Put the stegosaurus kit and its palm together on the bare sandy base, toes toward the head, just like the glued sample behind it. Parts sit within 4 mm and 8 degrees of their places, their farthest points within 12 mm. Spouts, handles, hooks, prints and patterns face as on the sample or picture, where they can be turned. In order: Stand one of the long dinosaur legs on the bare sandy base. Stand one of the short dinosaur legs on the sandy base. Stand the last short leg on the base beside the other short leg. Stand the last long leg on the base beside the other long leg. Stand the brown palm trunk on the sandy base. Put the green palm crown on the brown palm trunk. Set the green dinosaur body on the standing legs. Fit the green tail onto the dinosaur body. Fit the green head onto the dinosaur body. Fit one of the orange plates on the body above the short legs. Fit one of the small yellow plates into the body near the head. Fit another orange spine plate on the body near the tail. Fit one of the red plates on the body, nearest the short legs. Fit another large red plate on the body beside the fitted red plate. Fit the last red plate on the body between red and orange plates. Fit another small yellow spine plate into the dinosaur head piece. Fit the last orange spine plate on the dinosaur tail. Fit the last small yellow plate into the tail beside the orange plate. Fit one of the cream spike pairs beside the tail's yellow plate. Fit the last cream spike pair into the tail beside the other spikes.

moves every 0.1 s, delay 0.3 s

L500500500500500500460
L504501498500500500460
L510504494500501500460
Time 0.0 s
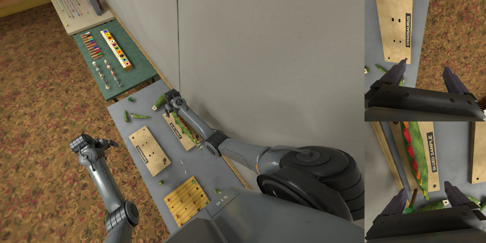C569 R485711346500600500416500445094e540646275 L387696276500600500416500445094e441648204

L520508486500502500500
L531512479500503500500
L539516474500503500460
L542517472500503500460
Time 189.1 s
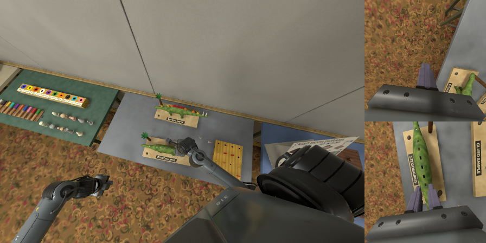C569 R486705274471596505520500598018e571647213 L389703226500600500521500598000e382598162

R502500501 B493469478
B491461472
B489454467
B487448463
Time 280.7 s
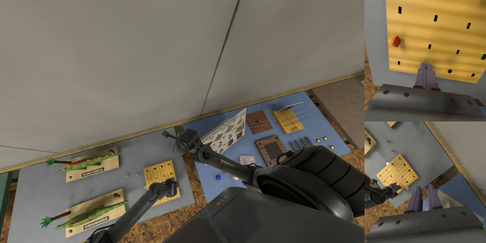C568 R487671278471595505519500598018e579649239 L480745222500600500471500596003e422640179

L500481501
L500481501
L499481501
L499482501
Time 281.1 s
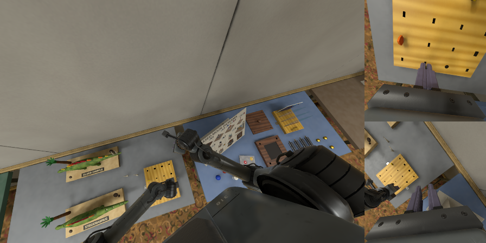C568 R486671278471595505519500598018e578649239 L480738222500600500471500596003e420639177

L499482501
L500482501
L500482501
L500481500e505503499
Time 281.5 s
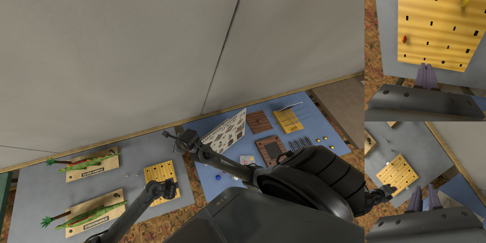C568 R486671278471595505519500598018e578649239 L480730223500600500471500596003e420639174

L500481500
L500481500
L502481501e503501512
L502482502500500500500e483489537
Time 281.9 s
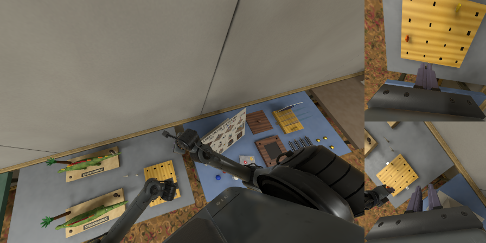C568 R487671278471595505519500598018e578649239 L480721223500600500471500596003e422640173

L499484502e472479552
L498486500e476477547
L499488498e483479538
L500492498e489485527
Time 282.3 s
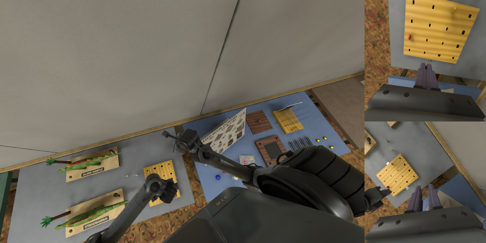C568 R487671278471595505519500598018e578649239 L481713223500600501471499596003e420639180

L499495499499499500500e494491516
L500497500e498495507
Le500498502
L500500500
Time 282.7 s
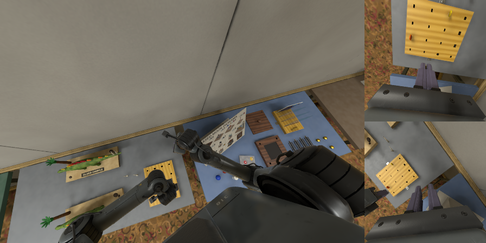C568 R486671278471595505519500598018e579649239 L480707223500600501471499596003e412630196

hold
hold
B500503501
B499510503
B498519506
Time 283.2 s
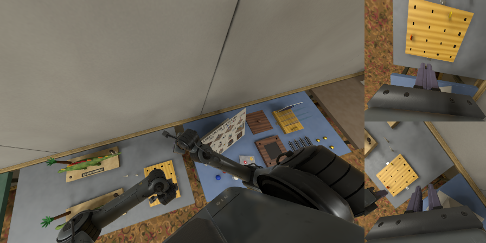C568 R487671278471595505519500598018e579649239 L480707223500600500470500595003e412629198

B497528509
B497536512
B496543515
B495550517
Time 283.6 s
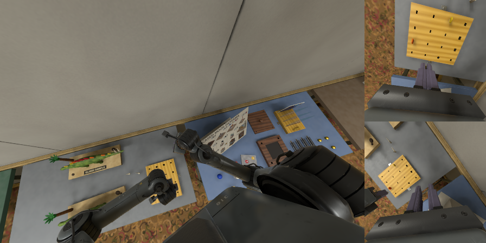C569 R492672277471595505519500598018e585650238 L485707222500600500471500596003e418630199

B494556519
B493560520
B493563521
B493566522
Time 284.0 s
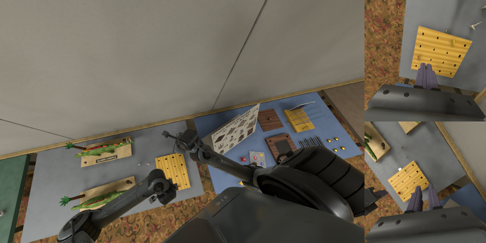C569 R487672275471595506520500598018e581650236 L480708220500600500471500596003e414630199

B493568523
B493568523
B493566522
B493564521
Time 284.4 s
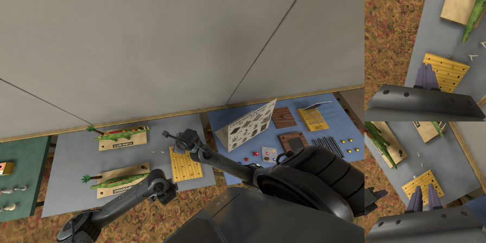C568 R486673280471595505518500598018e582651244 L480708225500600500469500595003e415631203

B493561521
B494557519
B494552517
B495545515
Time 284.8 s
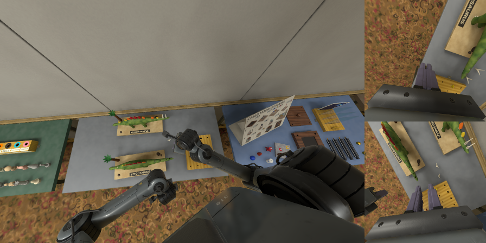C569 R482673276471595505519500598018e577651239 L475709221500600500470500596003e409631199

B496537513
B497530510
B498522507
B499513505
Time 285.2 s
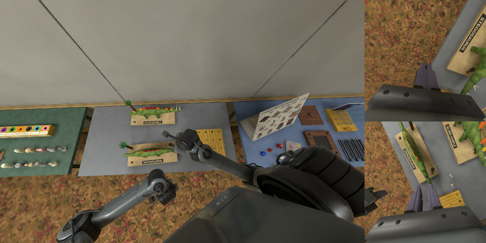C569 R489671278471595506521500598018e582649238 L481707223500600500472500596003e414629201

hold
hold
hold
hold
